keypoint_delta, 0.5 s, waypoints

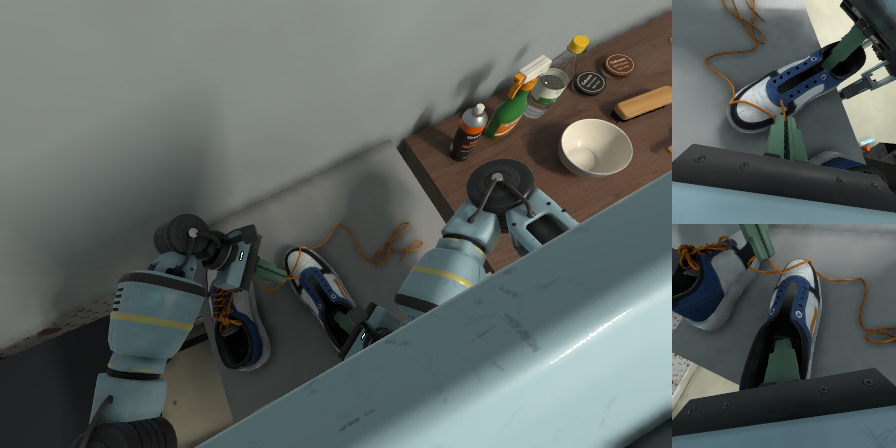R -63 667 35, -58 72 39, 56 0 83, 0. L -192 641 119, 58 79 -18, -10 -16 -98, 3. Base. Camera 744, -11 94 33, 99 11 0

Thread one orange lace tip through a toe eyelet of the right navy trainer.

R500500500 L508504526473504465492501470 B500500500
